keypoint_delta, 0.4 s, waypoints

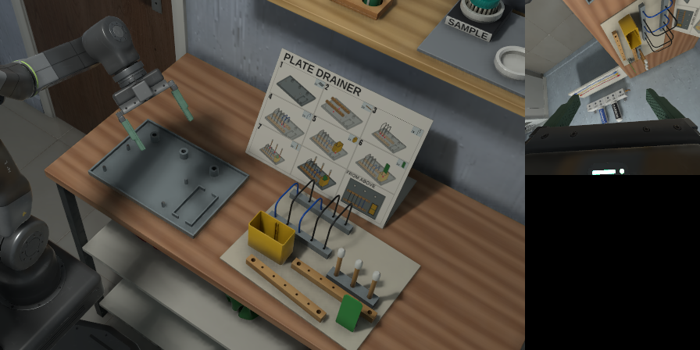R -169 1059 994, 53 67 -52, 82 -24 52, 110. Base. Camera 1429, 3 77 64, 100 -4 0

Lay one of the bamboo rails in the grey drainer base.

R520479441480542592435551491 B500500500
